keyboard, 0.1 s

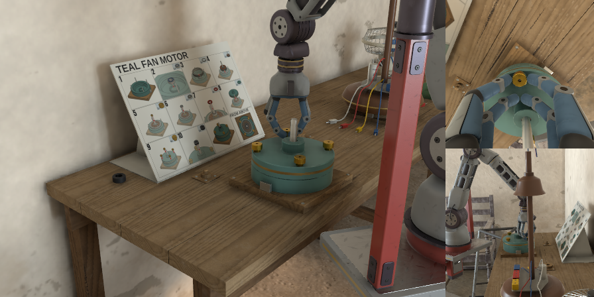R 154 420 1145, 0 100 1, 100 0 -7, 25, tips 18 -20 147, 18 20 147, -18 9 143, -18 -9 143. Base. Camera 530, 0 38 93, 100 0 0

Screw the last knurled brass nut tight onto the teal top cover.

> d3 w1 q13 z6 middle 0 2 1 ring 0 -2 1
